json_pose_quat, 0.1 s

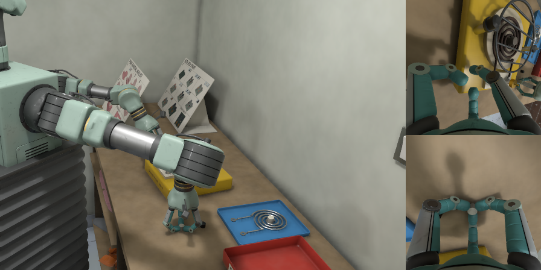R 278 -431 0, 0 0 -100, -12 99 0, 12, tips 0 -15 132, 11 6 132, -13 6 132. L 543 -165 80, 13 -57 -81, 18 -79 59, 10, tips 0 -1 146, 16 -9 108, -17 -9 108. Base. Camera -585 -945 756, 81 44 -40, 50 -86 8
{"right": {"position": [0.278, -0.431, 0.000], "rotation": [0.001, 0.059, -0.998, -0.001], "gripper": 0.012, "thumb": [0.000, -0.015, 0.132], "index": [0.011, 0.006, 0.132], "middle": [-0.013, 0.006, 0.132]}, "left": {"position": [0.543, -0.165, 0.080], "rotation": [0.306, 0.945, 0.109, 0.035], "gripper": 0.010, "thumb": [0.000, -0.001, 0.146], "index": [0.016, -0.009, 0.108], "middle": [-0.017, -0.009, 0.108]}, "base": [0.000, 0.000, 0.000]}

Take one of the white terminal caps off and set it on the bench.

{"right": {"position": [0.277, -0.430, 0.000], "gripper": 0.000, "thumb": [0.000, -0.010, 0.129], "index": [0.006, 0.002, 0.129], "middle": [-0.006, 0.001, 0.127]}, "left": {"position": [0.542, -0.165, 0.080], "thumb": [0.000, 0.000, 0.146], "index": [0.016, -0.010, 0.109]}, "base": [0.000, 0.000, 0.001]}
